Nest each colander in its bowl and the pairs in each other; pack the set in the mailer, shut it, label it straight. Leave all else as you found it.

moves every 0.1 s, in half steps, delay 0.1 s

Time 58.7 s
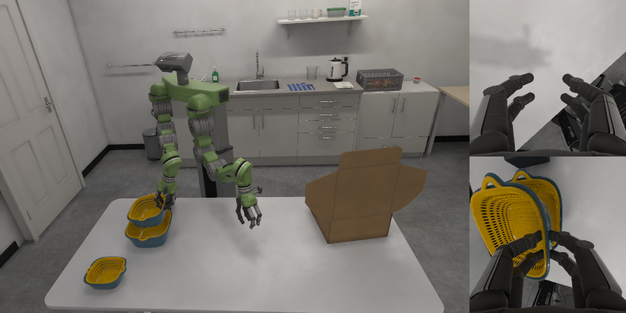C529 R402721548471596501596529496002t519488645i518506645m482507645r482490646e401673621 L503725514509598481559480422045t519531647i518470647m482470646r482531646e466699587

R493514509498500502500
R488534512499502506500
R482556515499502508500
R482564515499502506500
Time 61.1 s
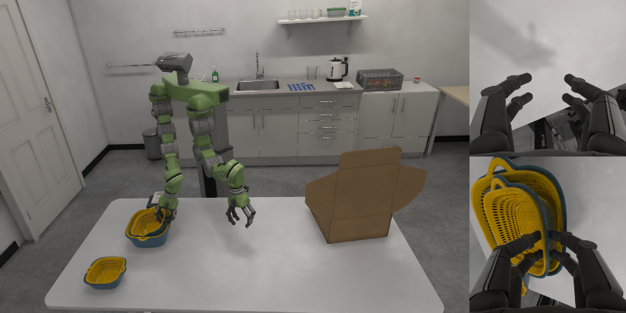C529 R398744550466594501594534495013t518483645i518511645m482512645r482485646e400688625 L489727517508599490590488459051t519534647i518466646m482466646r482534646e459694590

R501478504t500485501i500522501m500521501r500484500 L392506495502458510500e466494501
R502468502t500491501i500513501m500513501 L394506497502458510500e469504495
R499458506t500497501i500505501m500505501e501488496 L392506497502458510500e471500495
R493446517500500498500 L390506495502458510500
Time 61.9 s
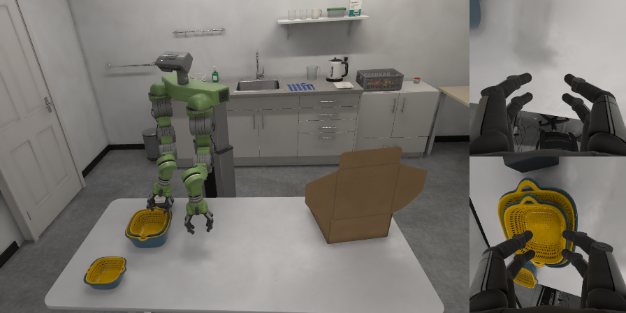C529 R391732559472596496596528494046t518469647i518531647m482532647r482469646e396692632 L445730514501600496599500516051t519534647i518466646m482466646r482534646e447691591

R431502588492500485500 L392506495500458510500e469510485
R433504586492500487500 L394506497498458511500e468508491
R433506586492498487500 L392506497493458509500
R432506584492498487500 L392506497491458507500
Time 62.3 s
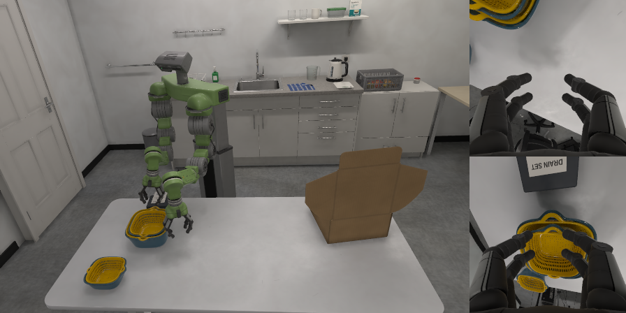C529 R376732576482598488598517494046t518469647i518531647m482532647r482469646e385704651 L421732513496600495589506546051t519534647i518466646m482466646r482534646e440693588

R434506581492498487500 L392506499493458507500
R437504577494500487500 L392504497493458507500
R450504565494500489500 L392506497491458507500
R463504548497500492500 L394506497491458507500
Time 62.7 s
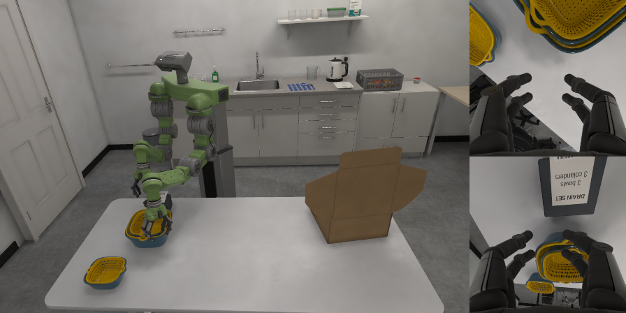C529 R363733593492598481600507494046t518469647i518531647m482531647r482469646e378711668 L397733512494599489570512570051t519534647i518466646m482466646r482534646e432692587

R476504530499500496500 L392506497493458507500
R490500514500500498500 L392506497493458507500
L392506497491458506500
L392506495491458506500
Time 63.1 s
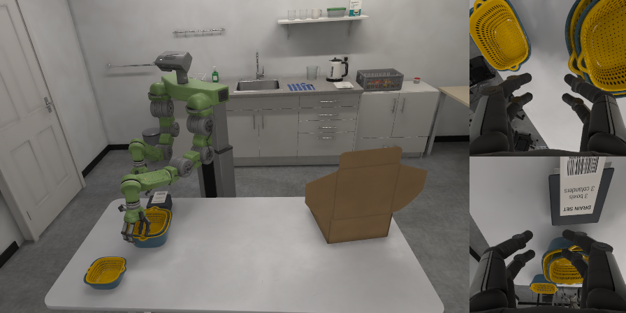C529 R359733598495598479600503494046t518469647i518531647m482531647r482469646e377713674 L371735510496598481541519589051t519534647i518466646m482466646r482534646e418689583

L394504497491458507500
L400504498491460507500e436482482
L417502497493468505500
L439500498495476505500
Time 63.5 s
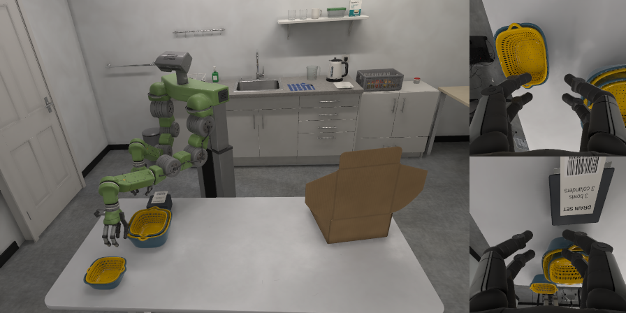C529 R359734598495598480600504494046t518469647i518531647m482531647r482469646e377714674 L349737509498597476513524596051t519534647i518466646m482466646r482534646e404684579

L464498500495486505500
L488500500496494503500
hold
hold
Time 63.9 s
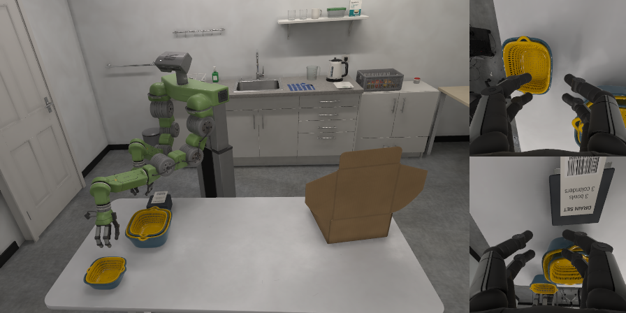C529 R359734598495598480600504494046t518469647i518531647m482531647r482469646e377713674 L344737509498597474506526596051t519534647i518466646m482466646r482534646e401682579

hold
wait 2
R500500500 L502498500
hold
hold
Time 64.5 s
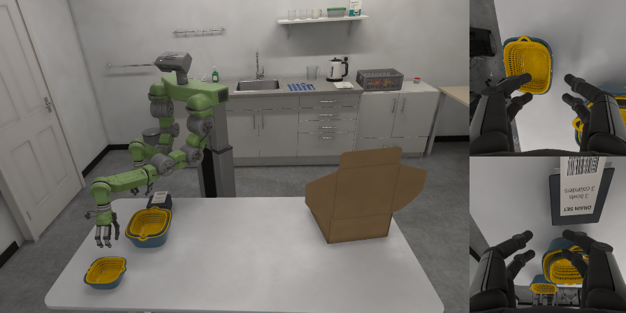C529 R359734597495598480600504494046t518469647i518531647m482531647r482469646e376714674 L344737508498596474506526596051t519534647i518466646m482466646r482534646e401682579

hold
L500518500t500495500i500505500m500504500r500495500
L500540498
L499558494t500495500i500505500m500504500
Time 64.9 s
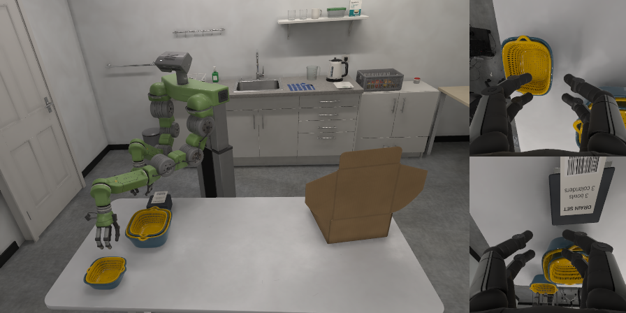C529 R359734597495598480600504494046t518469647i518531647m482531647r482469646e376714674 L344740508498597474506526596048t519532647i518468647m482467646r482532646e401683578

L497566492t500495500i500505500m500504500r500496500
L499562492t500495500i500505500m500504500r500496500
L499550494t500495500i500505500m500504500r500496500
L499540494t500495500i500505500m500504500r500496500
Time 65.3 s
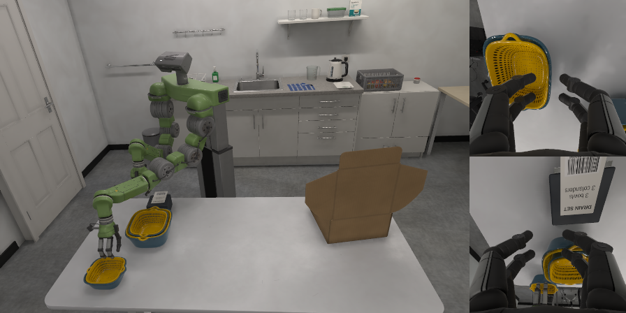C529 R359734597495598480600504494046t518469647i518531647m482531647r482469646e376714674 L344755506499597474506526596034t519525647i518475647m482473646r482526646e400687576

L501532494t500495500i500505500m500504500r500496500
L502518498t500495500i500505500m500504500r500496500
Lt500495500i500505500m500504500r500496500
Lt500495500i500505500m500504500r500496500
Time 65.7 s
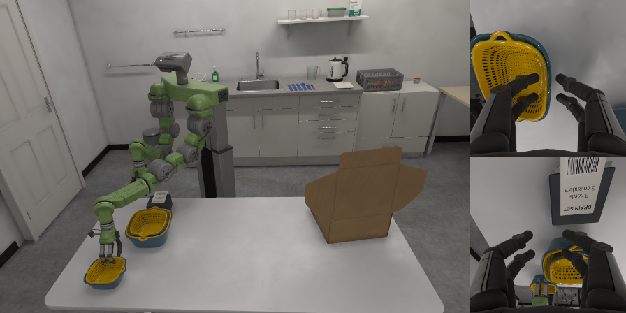C529 R359734597495598480600504494046t518469647i518531647m482531647r482469646e377714674 L344760504498597474506526596024t519519647i518479647m482476646r482523646e399688575

L502498502t500495500i500505500m500504500r500496500
Lt500495500i500505500m500504500r500496500
Lt500495500i500505500m500504500r500496500
Lt500495500i500505500m500504500r500496500
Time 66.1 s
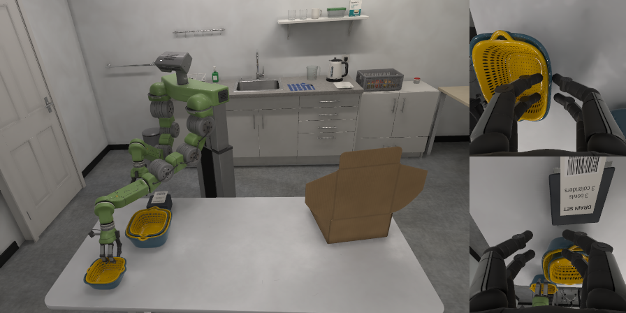C529 R359734597495598480600504494046t518469647i518531647m482531647r482469646e376714674 L344760504498597474506526596011t519512647i518486647m482481646r482518646e399688575

Lt500495500i500505500m500504500r500496500
Lt500495500i500505500m500504500r500496500
Lt500501500i500501500m500504501r500496501
Lt500501499i500500499m500504500r500496500
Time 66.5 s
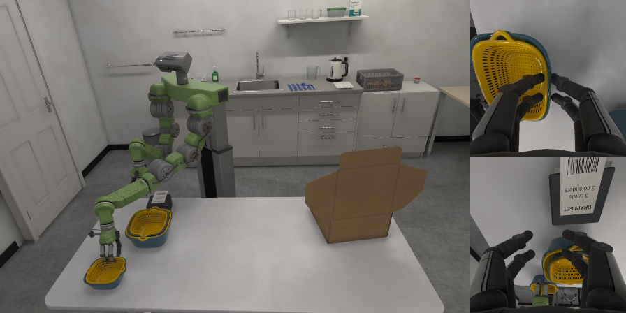C529 R359734597495598480600504494046t518469647i518531647m482531647r482469646e376714674 L344760504498596474506526596005t519509647i518488647m482485646r482514646e399688575

Lt500501499m500504500r500495500
Lm500505500r500495500
L501482504m500505500r500495500
L501460504t500497499i500505498m500505498r500496498
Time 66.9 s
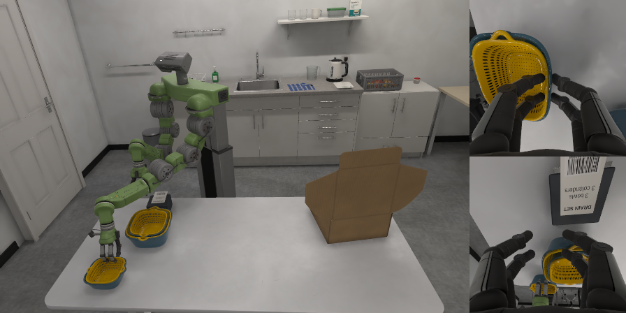C529 R359734597495598480600504494046t518469647i518531647m482531647r482469646e376714674 L344759504498597474506526596007t519511647i518488646m482488647r482510647e399688575

L500436502t500488495i500518492m500518491r500482491
L500420502t500479489i500530484m500529482r500471482
L505406503t500477487i500533480m500534478r500468479
L507398505
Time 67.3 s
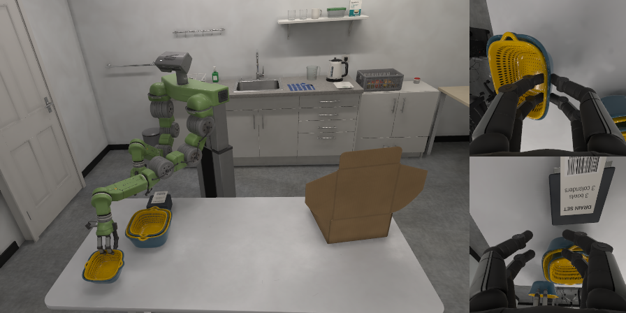C529 R359734597495598480600504494046t518469647i518531647m482531647r482469646e377714674 L344746505498596474506526596002t519508646i518490646m482490646r482508646e400684576

L522406513500508500500
L542422522502518500500t500479488r500469481
L561446529502532498500
L572466531500546498500e557532529
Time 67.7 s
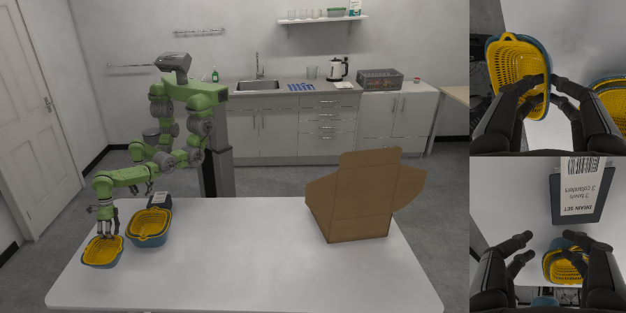C529 R359734597495598480600503494046t518469647i518531647m482531647r482469646e376714674 L350727507495597474515526595002t519508645i518490646m482490646r482508645e404679578

L583486535500554498500e568542534
L589496540502556498500e571540537
Re500498498 L589498540502554500500e567534538
Re500496500 L583500537502550500500e558532533
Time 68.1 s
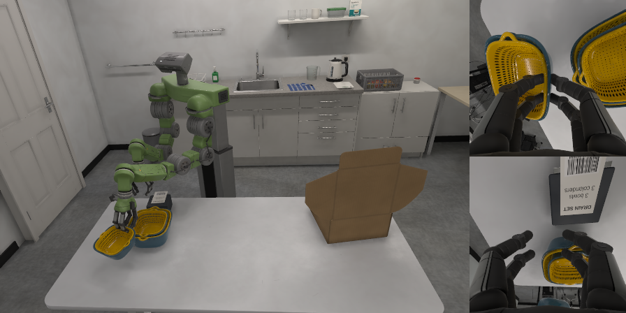C529 R359734597495598480600504494046t518469647i518531647m482531647r482469646e376714674 L367724515486596477551527582002t519508645i518490646m482490646r482508645e419687587

L568500532500540498500
L548500523500528498500
L525500514502516498500
L509500507
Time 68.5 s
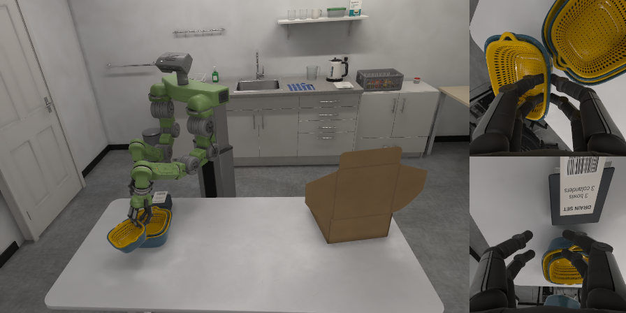C529 R359734597495598480600504494046t518469647i518531647m482531647r482469646e376713674 L380724521481596481570527566002t519508645i518490646m482490646r482508645e429693593

L503500504500502500500
L500498502
L500498502500500500500
Li500532480m500532480r500470482
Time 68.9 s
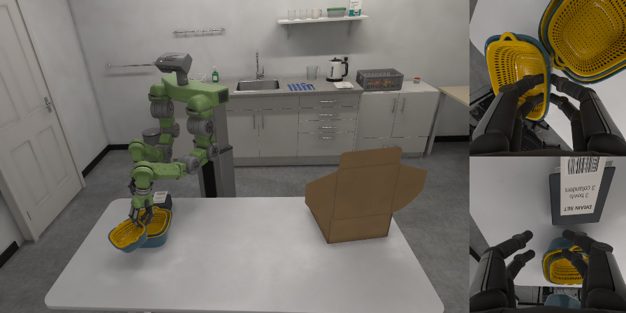C529 R359734597495598480600504494046t518469647i518531647m482531647r482469646e376713674 L380725521481596482571526565002t519508645i518490646m482490646r482508645e430693594

hold
R500494502 L501492504e497506496
R500484502e500490498 L501482504e497496496
R501474504e500478498 L500472502e499480496
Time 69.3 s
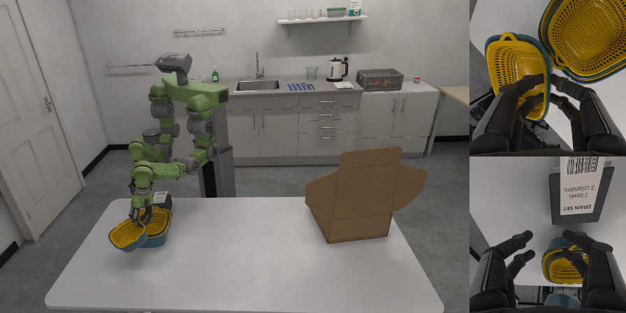C529 R359733597495598480600504494046t518469647i518531647m482531647r482469646e376713674 L380724521481597482571526565002t519508645i518490646m482490646r482508645e429693593

R500468502e500470498 L500466502e500472498
R500468502e500470498 L501468504e500472498
R500470502e500472498 L501470504e500472500
R501472504e500474500 L500470502e500472500
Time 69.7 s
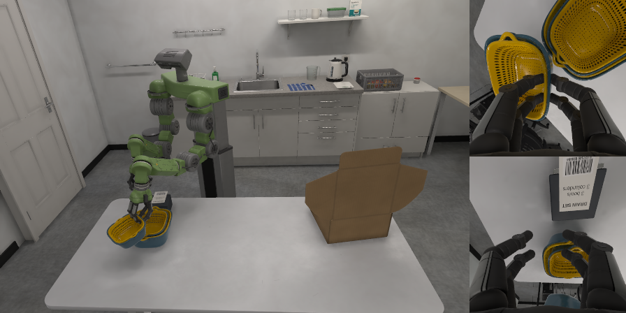C529 R359726597495598480600504494046t518469647i518531647m482531647r482469646e376707673 L380717521481597482571526565002t519508645i518490646m482490646r482508645e429688593

R501472504e500474500 L500472502e500474498
R500474502e500474500 L500472502e500474500
R500470502e500472498 L501470504e500472500
R500470502e500472498 L501468504t500479487i500533479r500471482e500472500
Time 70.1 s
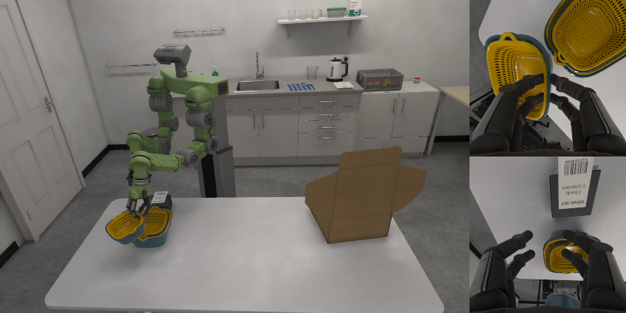C529 R359721597495598480600504494046t518469647i518531647m482531647r482469646e376701674 L380711521481597482571526565002t519508645i518490646m482490646r482508645e429682593

R501470504e500472500 L500468502e500472498
R501472504e500472500 L500470502e500472498
R500470502e500472500 L500470502e500472500
R500470502e500472498 L501470504e500472500
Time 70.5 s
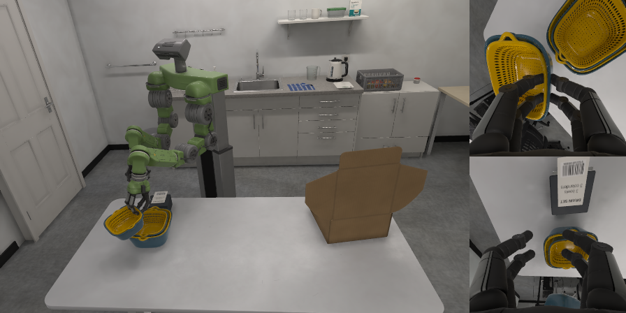C529 R359714597495598480600504494046t518469647i518531647m482531647r482469646e376694674 L380705521481597482571526565001t519508645i518490646m482490646r482508645e429674593

R500470502e500472498 L501468504e500472500
R503470504e500472500 L501468504e500472498
R503470504e500472500 L500468502e500472498
R500472502e500472498 L500470502e500472498
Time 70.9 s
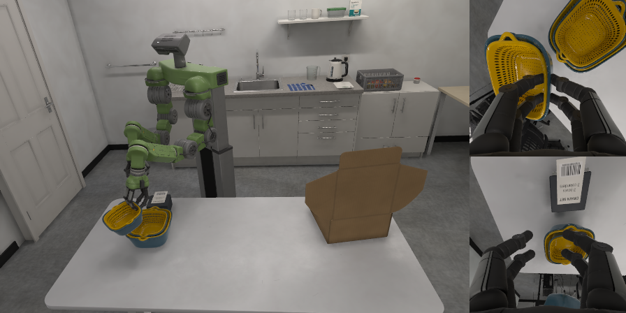C529 R359707597495598480600504494046t518469647i518531647m482531647r482469646e376687674 L380698521481597482571526565001t519508645i518490646m482490646r482508645e429668593

R500472502e500472498 L500470502e500472500
R501472504e500472500 L501470504e500472500
R501472504e500474500 L501470504e500474500
R500472502e500474498 L501472504e500474500
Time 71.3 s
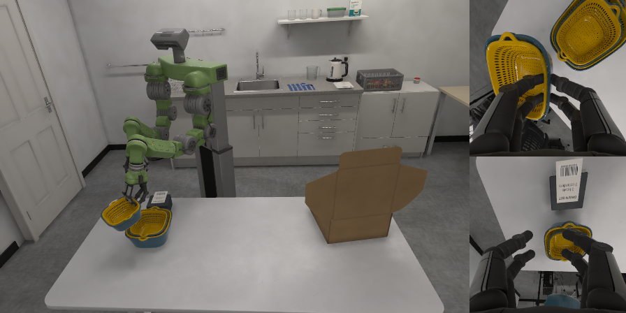C529 R359701597495598480600504494046t518469647i518531647m482531647r482469646e376681674 L380692521481597482571526565001t519508645i518490646m482490646r482508645e429662593

R500470502e500474498 L500470502i500533478r500471483e500474498
R501472504e500474498 L500472502e500474498
R501474504e500476500 L501472504e500476500
R500476502e500476500 L501472504e500476500
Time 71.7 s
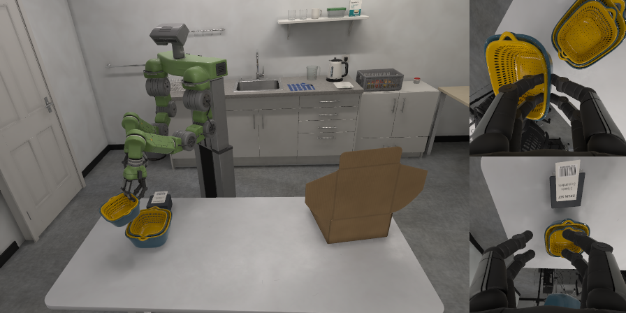C529 R359696597495598480600504494046t518469647i518531647m482531647r482469646e376677673 L380687521481597482571526565001t519508645i518490645m482490646r482508645e429658593

R500474502e500474498 L501472504e500474498
R501472504e500474498 L500472502e500474498
R501474504e500476498 L500474502e500476498
R500480502e500480500 L501478504e500480500
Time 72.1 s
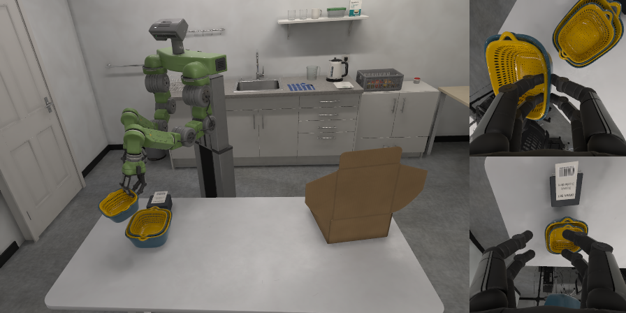C529 R359690597495598480600504494046t518469647i518531647m482531647r482469646e376670674 L380681521481597482571526565001t519508645i518490645m482490646r482508645e429651593

R500488502e500486500 L501486504e502484502
Re500496500
Re500500500 Le500498500
hold
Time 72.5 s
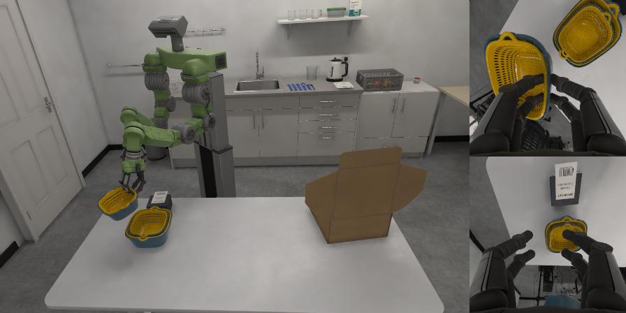C529 R359689597495598480600504494046t518469647i518531647m482531647r482469646e376669674 L380680521481597482571526565001t519508645i518490645m482490646r482508645e429649593

hold
hold
B495502500
Li500533478r500472484 B484507500
B471514499
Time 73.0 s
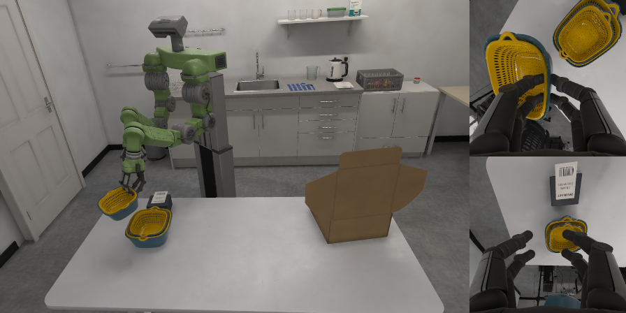C529 R359689597495598480600503494046t518469647i518531647m482531647r482469646e377669674 L380680521481597482571526565001t519508645i518490645m482490646r482508645e430649594

B460520499
B451523499
B446525499
L506498501 B445526499
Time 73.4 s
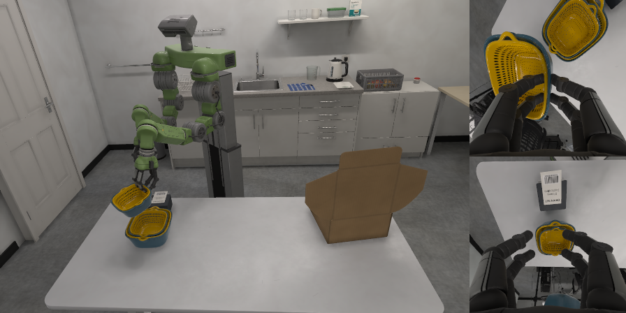C529 R376689603496598480600503494046t518469647i518531647m482531647r482469646e394669680 L397680527481597482571526565001t519508645i518490645m482490646r482508646e447649599

B448526499
B454522499
B463518499
B473512500
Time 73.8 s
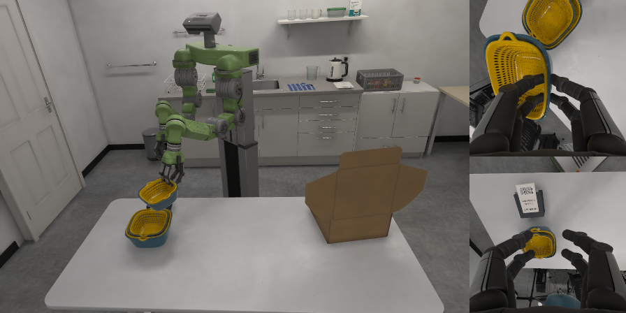C529 R401689610495598480600504494046t518469647i518531647m482531647r482469646e418669686 L422680534480596482571526565001t519508645i518490645m482490646r482508646e470649605

B486506500
hold
hold
hold
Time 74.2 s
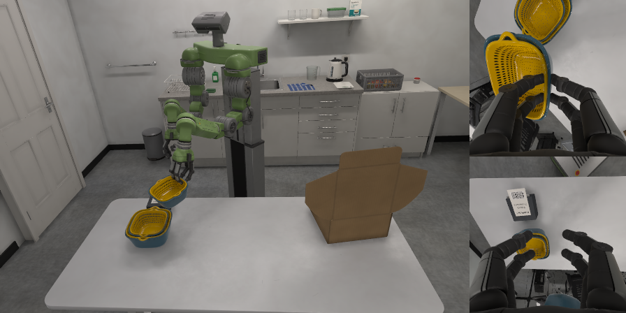C529 R409689613495598480600504494046t518469647i518531647m482531647r482469646e426669689 L429679536481596482571526565001t519508645i518490645m482490646r482508646e478649608

hold
hold
hold
hold
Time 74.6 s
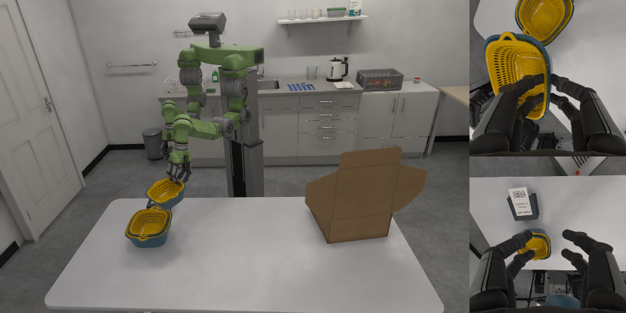C529 R407689612495598480600503494046t518469647i518531647m482531647r482469646e426669688 L428680535481597483572526565001t519508645i518490645m482490646r482508646e478649608

hold
hold
L494502503
L489512508500508500500
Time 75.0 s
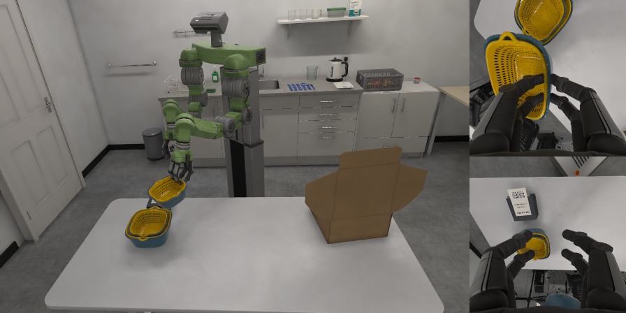C529 R408689612495598480600504494046t518469647i518531647m482531647r482469646e426669688 L429680536481597482572526565001t519508645i518490645m482490646r482508646e478649608

L480526515500516500500
Re500498500 L467544521500524500500e488530502
L456556527500530500500
L446564529500534498500
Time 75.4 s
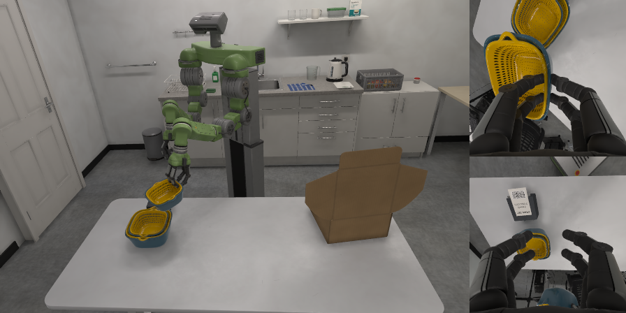C529 R408689612495598480600504494046t518469647i518531647m482531647r482469646e426668689 L424686538480597485578525557001t519508645i518490645m482490646r482508646e477652608

L442568529500536498500
L442570529500536500500
L444570531500536500500
R503498504 L446568531500536500500
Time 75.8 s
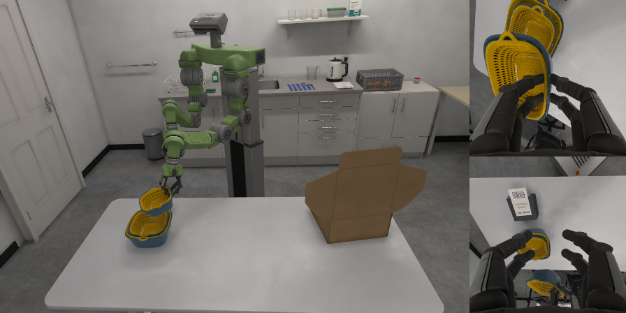C529 R408689612495598480600504494046t518469647i518531647m482531647r482469646e426668689 L412701544478597491591523535001t519508645i518490645m482490646r482508646e473658608

L446568531500536500500
L448564529500534500500
L453556526498530500500t500478487i500534477r500473485
L465542520498522500500
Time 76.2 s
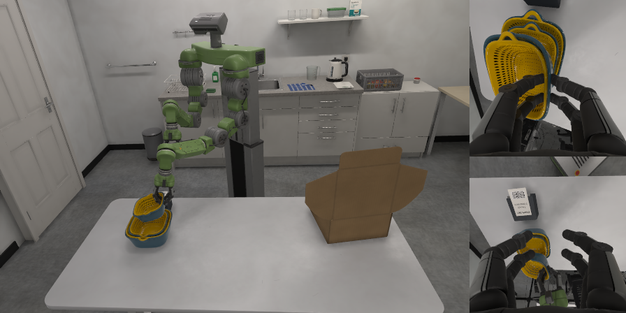C529 R408689612495598480600504494046t518469647i518531647m482531647r482469646e426668689 L400716550478598498597522510001t519508645i518490645m482490646r482508646e467662607

L476528514500516502500
L489512508500508502500
L499502504
hold
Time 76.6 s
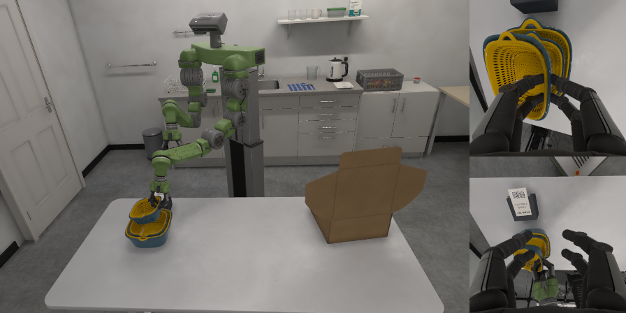C529 R408689612495598480600504494046t518469647i518531647m482531647r482469646e426668689 L394724553478598501598522498001t519508645i518490645m482490646r482508646e464664606

hold
hold
hold
L502512500501500506500
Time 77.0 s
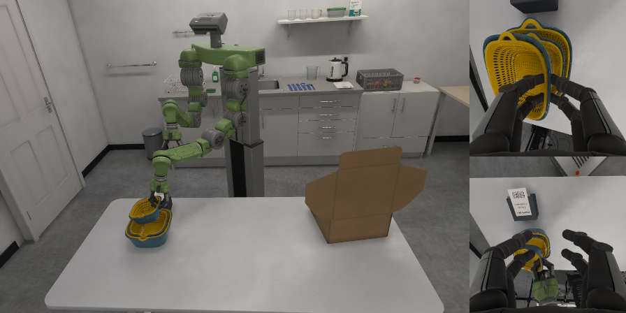C529 R408689612495598480600504494046t518469647i518531647m482531647r482469646e426668689 L394723553478597500597522498001t519508645i518491645m482490646r482508646e464664606

L505528495502502512500
L507542495503502518500
L507548493503502522500
L507550495503500516500
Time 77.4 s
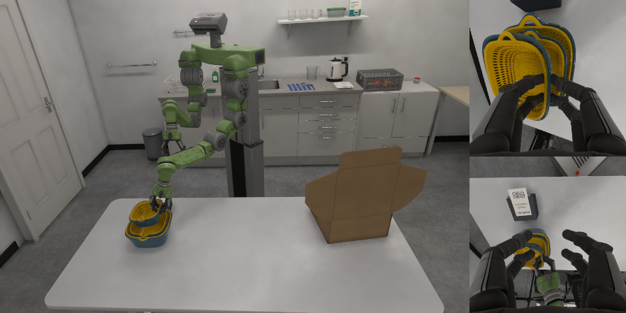C529 R408689612495598480600504494046t518469647i518531647m482531647r482469646e426668689 L394730552469595503595531497001t519508645i518491645m482490646r482508646e466667606

L504544499
L502534502
L500524502500500500500
L500520502
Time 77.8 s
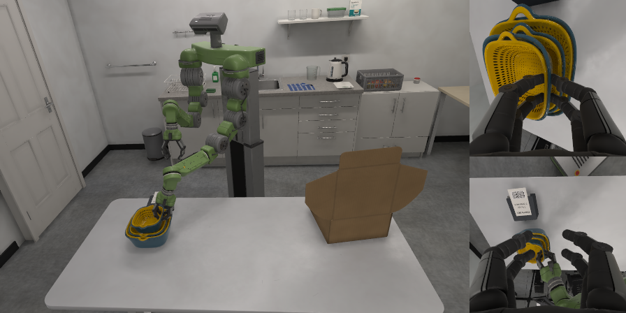C529 R408689612495598480600504494046t518469647i518531647m482531647r482469646e426668689 L395739551464593504593536497001t519508645i518491645m482490646r482508646e468671606

L500518502
hold
hold
L501498504
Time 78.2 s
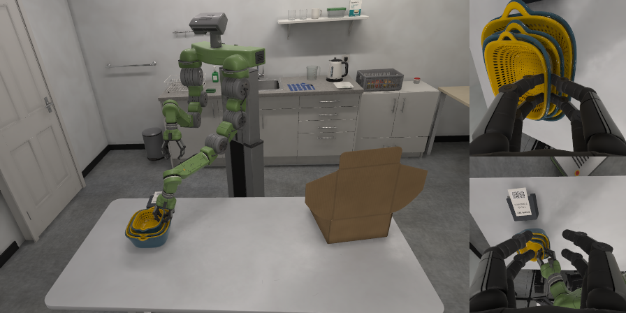C529 R408689612495598480600504494046t518469647i518531647m482531647r482469646e426668689 L395743551464593504593536497001t519508645i518491645m482490646r482508646e468671606

hold
Lt500483491i500527484m500524487r500479490
Lt500494497i500510495m500509496r500492497
L500496502t500501500i500499500m500499500r500501500
L498496502t500501500i500499500m500499500
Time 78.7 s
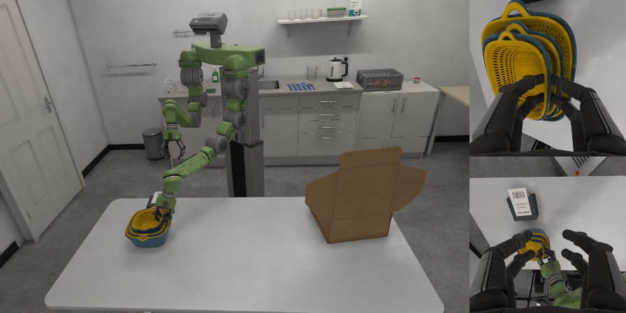C529 R408689612495598480600504494046t518469647i518531647m482531647r482469646e426668689 L395743551464593504593536497002t519508645i518490645m482490646r482509646e468671606

L498496502t500501500i500499500m500499500r500501500
L498496502t500502500i500499500m500499500r500502500
L498494502t500506500i500495499m500495499r500507499
L498488502t500514500i500487500m500488499r500514499
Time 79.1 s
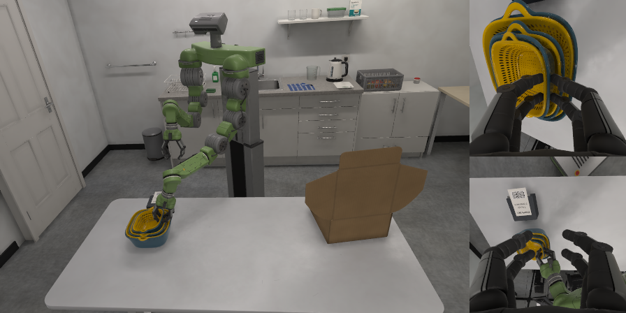C529 R408689612495598480600504494046t518469647i518531647m482531647r482469646e426668689 L394742551464593504593536497007t519511646i518487646m482487647r482511647e468671606

L500482502t500518501i500483501m500484500r500520500
L502472502t500519501i500481501m500481501r500522500
L505464503t500518501i500481501m500481501r500519501
L511454502499500496500t500514500i500485500m500484500r500514500
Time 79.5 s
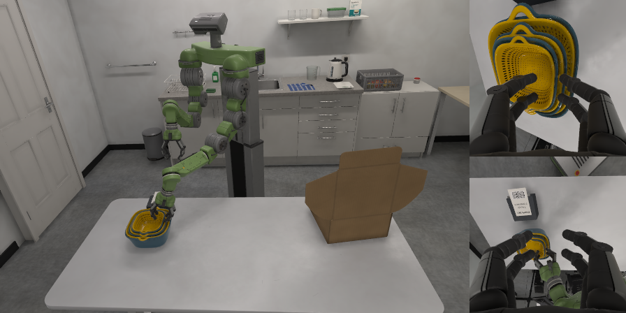C529 R408689612495598480600504494046t518469647i518531647m482531647r482469646e426668689 L394739551464593504593536497040t519528646i518472647m482473647r482529646e468670606

L519452503499498492500t500509500
L527474504496498486500r500504500
L532502507496498485500
L521506505498498488500
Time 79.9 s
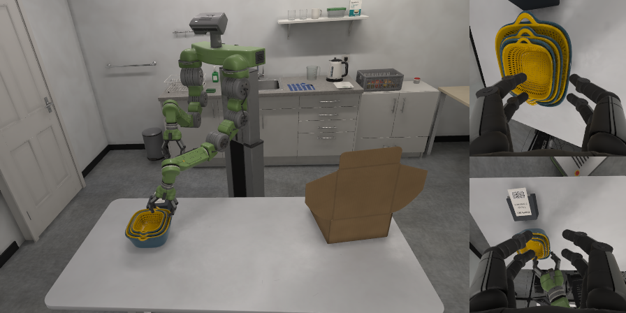C529 R408689612495598480600504494046t518469647i518531647m482531647r482469646e426668689 L399731551471596501596529498069t519542647i518458647m482458647r482543646e469669608

L507502503
hold
hold
L502520502
